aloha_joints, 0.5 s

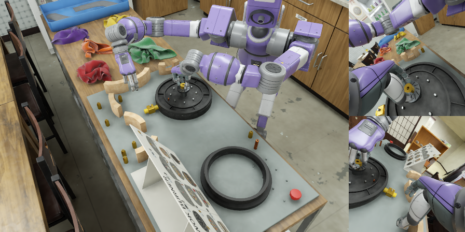R joints 87 83 -28 85 109 -86 -42, 482 -452 144, 0 0 -100, 71 71 0, 68, tips 15 5 124, 24 88 126, 6 88 125, -10 40 66. L joints 132 -10 -86 77 116 -64 -37, 369 -257 107, 0 1 -100, 51 86 1, 23, tips 16 -27 124, 25 -65 126, 6 -65 125, -10 -41 57. Torso joints 257. Base. Camera 1280 175 967, -61 -32 -73, -43 90 -4
[2.312, -0.178, -1.494, 1.348, 2.025, -1.125, -0.639, 0.24, 0.016, -0.027, 0.124, 0.025, -0.065, 0.126, 0.006, -0.065, 0.125, -0.010, -0.041, 0.057, 1.519, 1.446, -0.480, 1.490, 1.902, -1.496, -0.734, 0.71, 0.015, 0.005, 0.124, 0.024, 0.088, 0.126, 0.006, 0.088, 0.125, -0.010, 0.040, 0.066, 0.257, 0.000, 0.000, 0.000]

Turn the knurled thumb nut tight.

[2.557, -0.107, -1.672, 1.710, 1.534, -0.848, 0.641, 0.36, 0.015, -0.022, 0.124, 0.024, -0.072, 0.126, 0.006, -0.071, 0.125, -0.010, -0.041, 0.065, 1.525, 1.444, -0.478, 1.489, 1.899, -1.503, -0.731, 0.71, 0.015, 0.006, 0.124, 0.024, 0.088, 0.126, 0.006, 0.088, 0.125, -0.010, 0.041, 0.065, 0.256, 0.000, 0.000, 0.000]
